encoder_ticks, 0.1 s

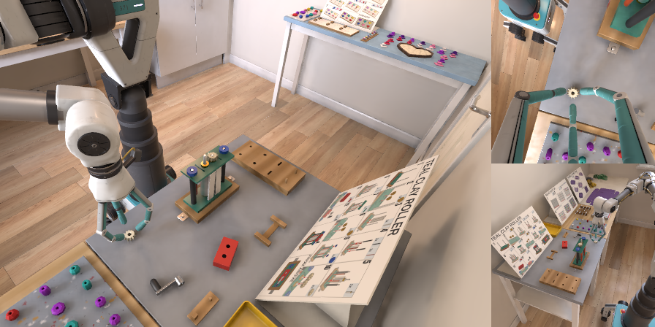R joints 115 73 -125 137 83 -75 73, 422 -305 37, 0 1 -100, 98 -18 0, 34, tips 0 -23 199, 20 12 199, -20 11 199. Torso joints 306. Base. Camera 835 -450 637, -41 60 -69, 76 64 10
3353,2881,626,3607,2989,1191,2884,34,0,-23,199,20,12,199,-20,11,199,306,0,0,2048

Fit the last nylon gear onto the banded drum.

3328,2872,616,3599,2962,1208,2897,39,0,-26,199,23,13,199,-22,13,199,306,0,0,2048
